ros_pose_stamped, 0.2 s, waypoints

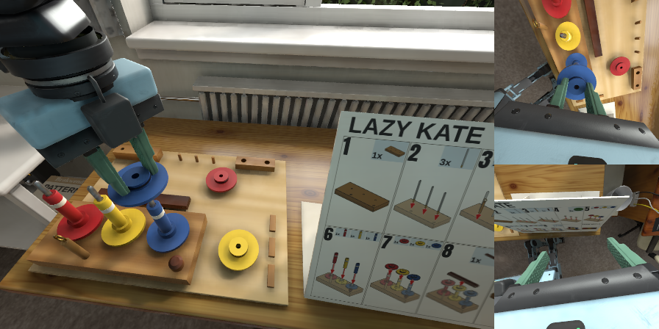R 320 -418 342, 0 0 -100, 0 -100 0, 110. L 424 130 207, 0 0 -100, 77 -64 0, 32. Base. Head -3 46. Camera 242 -4 408, 69 -3 -72, -5 -100 0
right_pose: {position: {x: 0.3202, y: -0.4178, z: 0.3423}, orientation: {x: -1.000, y: 0.000, z: 0.000, w: 0.000}}
right_gripper: {position: 0.1100}
left_pose: {position: {x: 0.4240, y: 0.1304, z: 0.2065}, orientation: {x: 0.905, y: 0.426, z: 0.001, w: 0.002}}
left_gripper: {position: 0.0319}
base: {forward: 0.0000, left: 0.0000, turn_left: 0.000}
head: {pan: -0.049, tilt: 0.807}

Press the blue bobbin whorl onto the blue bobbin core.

right_pose: {position: {x: 0.3200, y: -0.4177, z: 0.3424}, orientation: {x: -1.000, y: 0.000, z: 0.000, w: 0.000}}
left_pose: {position: {x: 0.4240, y: 0.1304, z: 0.2065}, orientation: {x: 0.904, y: 0.427, z: 0.002, w: 0.002}}
left_gripper: {position: 0.0211}
base: {forward: 0.0000, left: 0.0001, turn_left: 0.000}
